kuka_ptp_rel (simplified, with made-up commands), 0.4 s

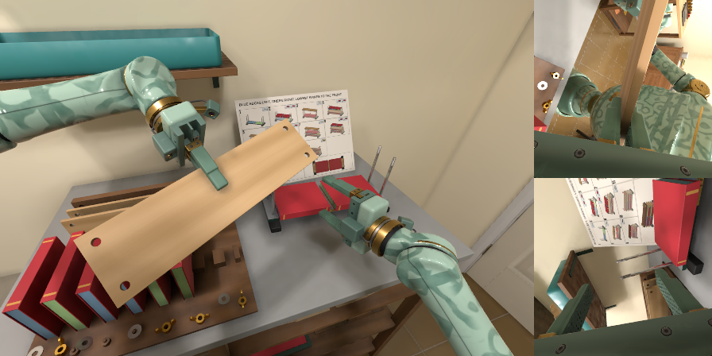R joints 34 17 -35 110 53 -42 -87, 557 15 173, 64 76 -11, -9 -7 -99, 82. L joints 111 62 -95 101 -59 97 -26, 409 189 284, -35 -75 -57, -38 -44 81, 8. Torso joints 312. Base. Head 18 37. Camera 160 27 512, 76 24 -60, 31 -95 0

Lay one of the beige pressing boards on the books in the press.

R: PTP_REL {A1 6.45, A2 17.27, A3 -1.81, A4 9.05, A5 38.09, A6 3.38, A7 -18.75}
L: PTP_REL {A1 -14.37, A2 -9.31, A3 4.51, A4 -5.25, A5 24.38, A6 -20.45, A7 3.71}
L: GRIP(0.0)
SET_torso({t1 -1.1})
